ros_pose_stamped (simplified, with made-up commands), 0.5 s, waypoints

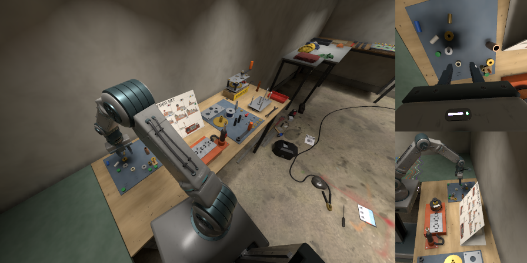R 560 227 128, 0 0 -100, 8 -100 0, 41. Base. Camera -9 108 765, 57 -36 -73, -54 -84 0
pose: {position: {x: 0.5595, y: 0.2265, z: 0.1276}, orientation: {x: 0.999, y: 0.038, z: 0.000, w: 0.002}}
gripper: {position: 0.0412}
base: {forward: 0.0000, left: 0.0000, turn_left: 0.000}

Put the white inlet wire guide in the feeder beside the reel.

pose: {position: {x: 0.6186, y: 0.3120, z: 0.0704}, orientation: {x: 0.948, y: 0.318, z: 0.004, w: 0.002}}
